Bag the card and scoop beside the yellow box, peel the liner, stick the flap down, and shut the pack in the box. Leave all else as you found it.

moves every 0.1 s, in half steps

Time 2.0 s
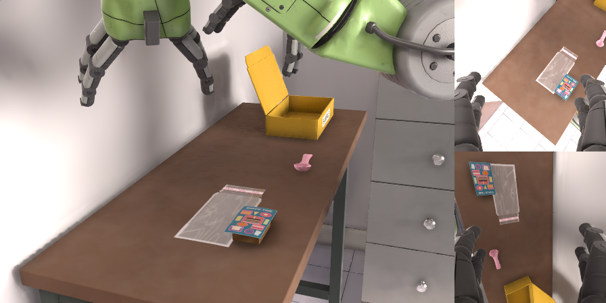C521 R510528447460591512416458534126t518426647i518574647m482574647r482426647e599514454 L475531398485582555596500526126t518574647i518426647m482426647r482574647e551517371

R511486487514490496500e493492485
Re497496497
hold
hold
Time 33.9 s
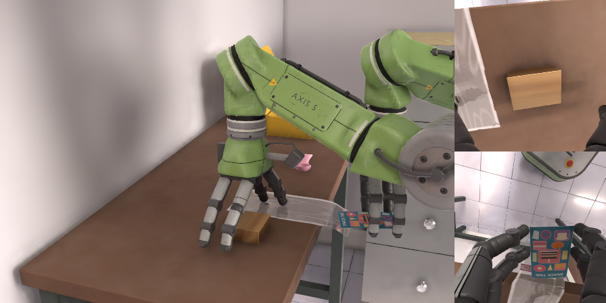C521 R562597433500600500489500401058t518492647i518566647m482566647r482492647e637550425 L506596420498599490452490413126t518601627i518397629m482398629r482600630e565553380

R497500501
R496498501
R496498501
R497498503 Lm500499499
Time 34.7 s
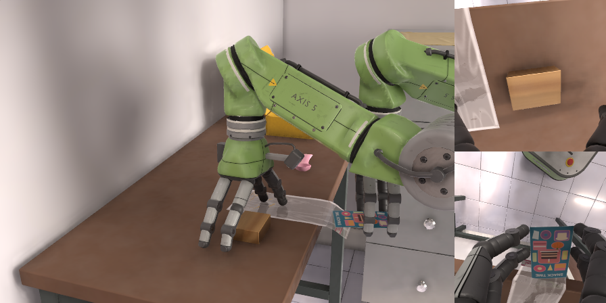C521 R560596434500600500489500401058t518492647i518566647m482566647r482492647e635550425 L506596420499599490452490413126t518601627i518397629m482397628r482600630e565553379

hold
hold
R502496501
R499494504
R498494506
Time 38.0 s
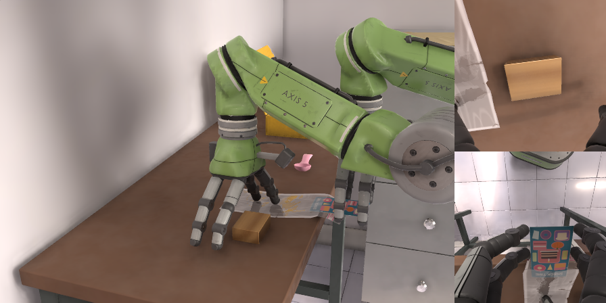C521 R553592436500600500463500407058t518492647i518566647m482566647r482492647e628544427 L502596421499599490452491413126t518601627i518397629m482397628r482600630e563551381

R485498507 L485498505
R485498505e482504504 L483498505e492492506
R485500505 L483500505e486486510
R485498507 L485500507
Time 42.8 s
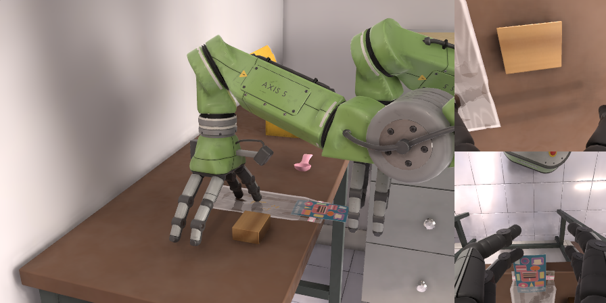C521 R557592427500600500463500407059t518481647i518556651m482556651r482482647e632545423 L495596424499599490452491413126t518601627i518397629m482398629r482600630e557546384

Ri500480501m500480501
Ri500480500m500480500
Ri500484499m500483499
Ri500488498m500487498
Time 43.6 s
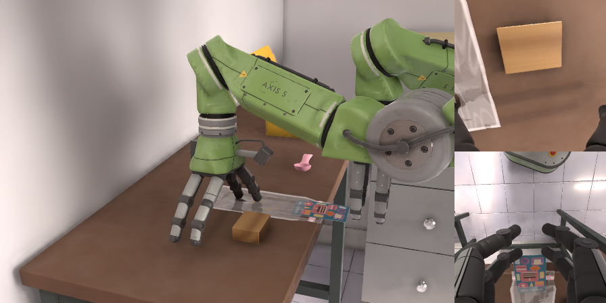C521 R557592427500600500463500407026t518481647i518523649m482523648r482481647e632545423 L495596424499599490452491413126t518601627i518397629m482398629r482600630e557546384

R501508503
R502516505i500498499
R500516506
R495508507
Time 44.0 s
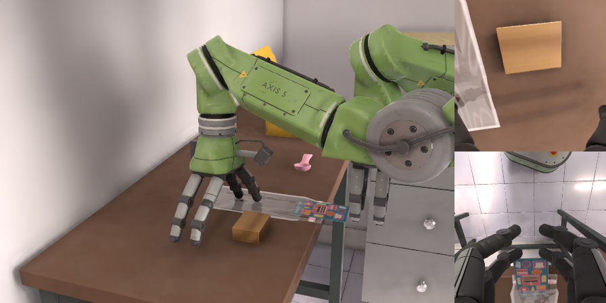C521 R556594428500600500463500407023t518481647i518520647m482520647r482481647e632546424 L495596424499599490452490413126t518601627i518397629m482397628r482600630e557546384

R492502506
R490500505
R490498503
R490498503
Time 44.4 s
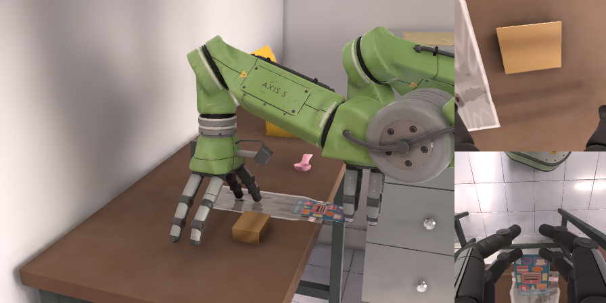C521 R554595429500600500463500407023t518481647i518520647m482520647r482481647e630546424 L495596424499599490452490413126t518601627i518397629m482397628r482600630e557546384

R490498503
R490500505
R495500502
hold
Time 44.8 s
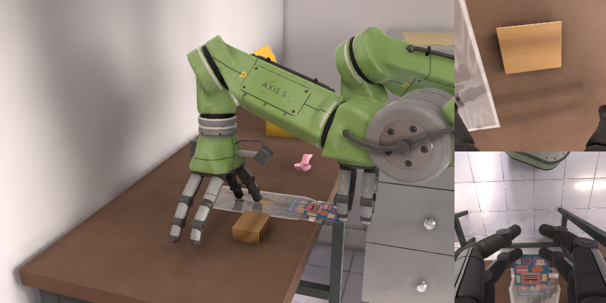C521 R552595429500600500463500407023t518481647i518520647m482520647r482481647e628545424 L495596424499599490452490413126t518601627i518397629m482397628r482600630e557546384

hold
hold
R503500499
Lm500500499
R498500499 Lm500501500
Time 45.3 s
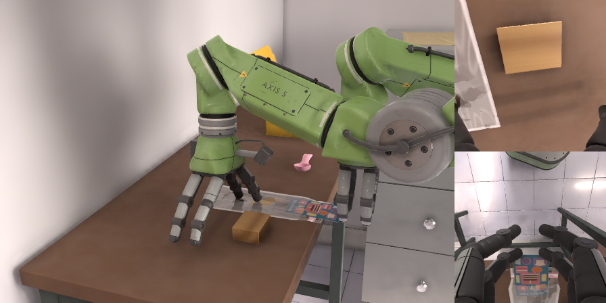C521 R552595429500600500463500407023t518481647i518520647m482520647r482481647e628546424 L495596424499599490452491413126t518601627i518397629m482398629r482600630e557546384

R494500500 Lm500500499
R490500503
R490500503 Lm500498498
R490498505 Lm500497498
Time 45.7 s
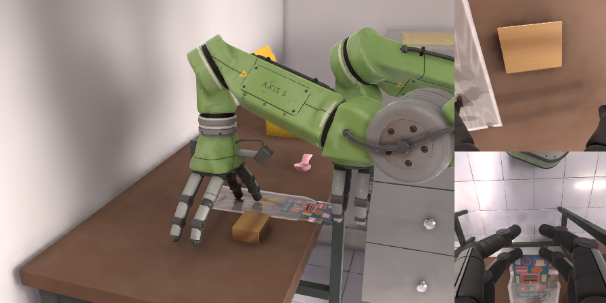C521 R550595429500600500463500407023t518481647i518520647m482520647r482481647e626545424 L495595424499600490452491413126t518601627i518397629m482400630r482600630e557546384

R490498503 Lm500497497
R490498505 Lm500497498
R492500504
R495498502 Lm500498498
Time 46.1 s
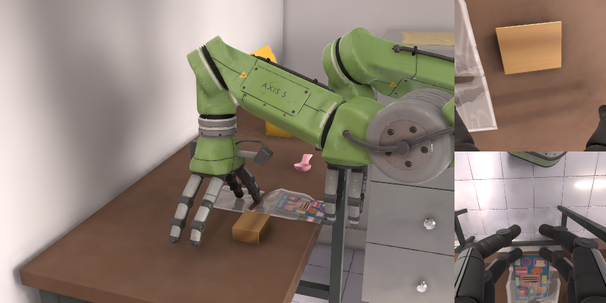C521 R547595430500600500463500407023t518481647i518520647m482520647r482481647e624544425 L495596424499599490452490413126t518601627i518397628m482396627r482600630e557546384

hold
Lm500501500
hold
Lm500500499
Lm500499499
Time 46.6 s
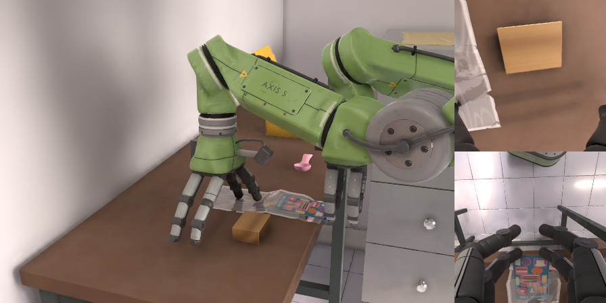C521 R547595430500600500463500407023t518481647i518520647m482520647r482481647e623544425 L495595424499599490452491413126t518601627i518397628m482399629r482600630e557546384

R504500499
R507498498 Lm500498498
R510498497
R510496497 Lm500498498
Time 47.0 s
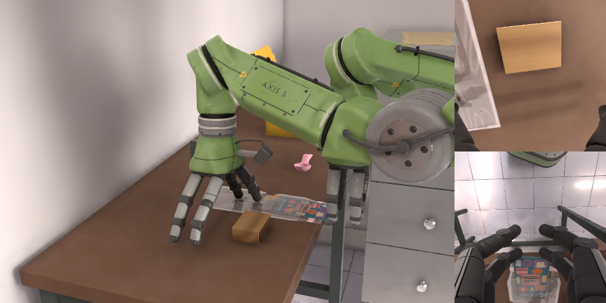C521 R548595430500600500463500407023t518481647i518520647m482520647r482481647e624544425 L495596424499599490452491413126t518601627i518397628m482398629r482600630e557546384

hold
hold
hold
hold
R510500497 L511500498
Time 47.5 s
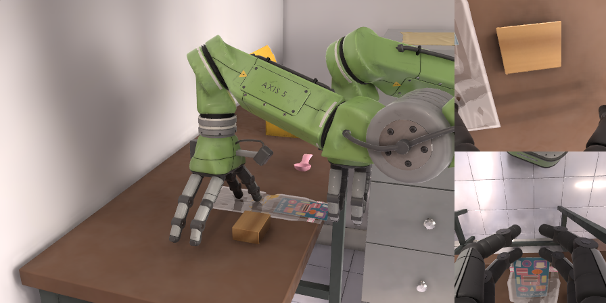C521 R549595430500600500463500407023t518481647i518520647m482520647r482481647e625544425 L495596424499599490452491413126t518601627i518397628m482398629r482600630e557546384

R517500495 L517500495
R519500494 L522500493
R519498494 L522500493m500498498
R520500492 L522500493
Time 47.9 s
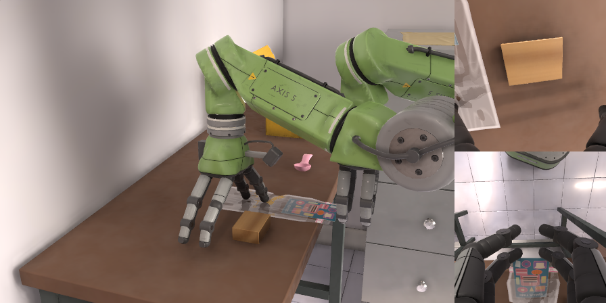C521 R552595428500600500463500407023t518481647i518520647m482520647r482481647e628545424 L499596423498599490452491413126t518601627i518397628m482398628r482600630e559548383

R519498494 L520500492
R519500494 L520500492
R517500493 L519498494
R512500496 L514498496
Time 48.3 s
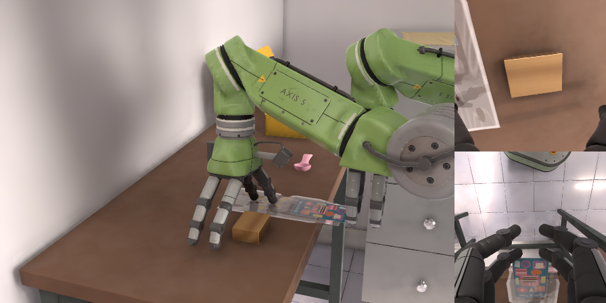C521 R556595427500600500463500407023t518481647i518520647m482520647r482481647e631546423 L502596422498599490452490413126t518601627i518397628m482398628r482600630e562550381

hold
hold
hold
L503500499
hold
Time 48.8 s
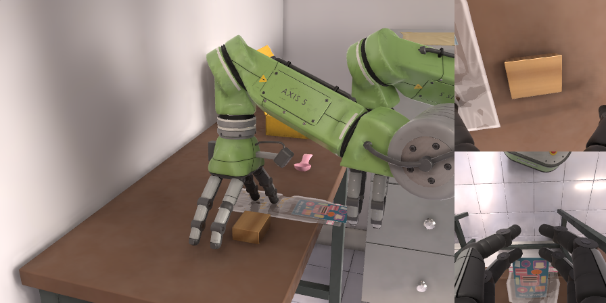C521 R556595427500600500463500407023t518481647i518520647m482520647r482481647e632546423 L502596421498599490452490413126t518601627i518397628m482398628r482600630e562550381

R499498502
R496500505 Lm500498498
R494500504
R495498502
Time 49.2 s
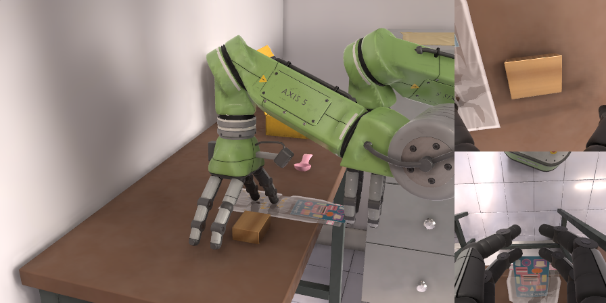C521 R554595428500600500463500407023t518481647i518520647m482520647r482481647e631546424 L502596421499599490452490413126t518601627i518397628m482398628r482600630e562550381

R495498502
R495498502
R500498500 L504500499
R507498498 L509500499
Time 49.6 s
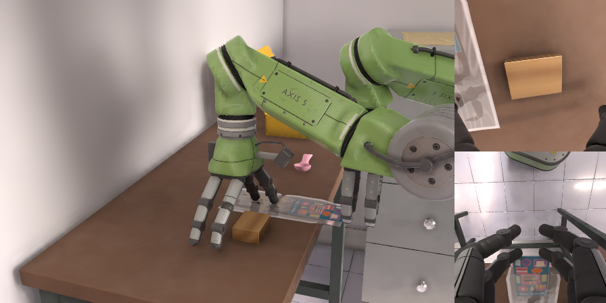C521 R554595428500600500463500407023t518481647i518520647m482520647r482481647e629546424 L502596421499599490452490413126t518601627i518397628m482397628r482600630e563550381

R510498495 L511500498
R510498495 L510498497
R510500495 L508498496
R510500497 L508500496
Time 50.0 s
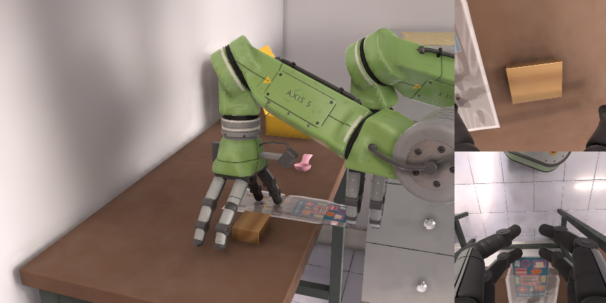C521 R555595427500600500463500407023t518481647i518520647m482520647r482481647e631546423 L504596421498599490452490413126t518601627i518397628m482397628r482600630e564551380

L507500498
hold
Lm500499499
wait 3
R510500501497500501500
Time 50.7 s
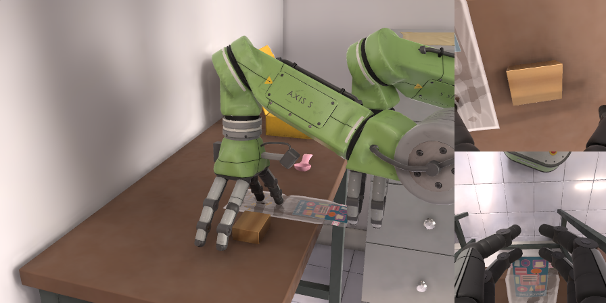C521 R556595427500600500463500407023t518481647i518520647m482520647r482481647e632546423 L504596421499599490452490413126t518601627i518397628m482397628r482600630e564551380

R518502504495500502500
R520508516485500507500
R519512526473500510500e527522525
R516514533468500512500e525526530 Le499500504
